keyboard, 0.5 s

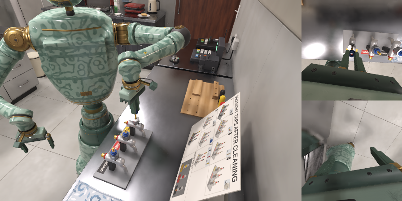R -539 738 547, 0 100 0, -97 0 -24, 110. L -53 483 557, 7 100 2, -49 5 -87, 15. Base. Camera 1561, 1 61 79, 100 -2 0

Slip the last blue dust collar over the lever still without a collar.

L> f22 x4
